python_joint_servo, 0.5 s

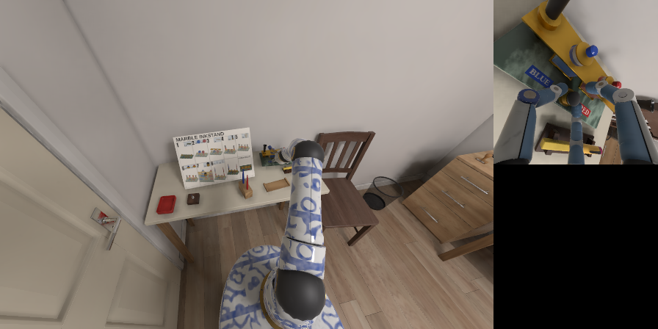R joints 26 61 8 77 37 -3 18, 745 -263 873, 67 -23 -71, 3 -94 33, 33, tips 0 -23 147, 23 13 146, -20 13 147. Torso joints 571. Base. Camera 20 132 1599, 69 -16 -70, -23 -97 0
arm.servo_j([0.460, 1.061, 0.131, 1.344, 0.650, -0.053, 0.310])
arm.gripper.move(0.033)
arm.move_thumb(0.000, -0.023, 0.147)
arm.move_index(0.023, 0.013, 0.146)
arm.move_middle(-0.020, 0.013, 0.147)
torso.move(0.571)
base.move(0.000, 0.000, 0.000)

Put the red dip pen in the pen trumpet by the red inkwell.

arm.servo_j([0.417, 0.894, 0.046, 1.422, 0.686, 0.083, 0.345])
arm.move_thumb(0.000, -0.024, 0.147)
arm.move_index(0.021, 0.012, 0.146)
arm.move_middle(-0.021, 0.012, 0.147)
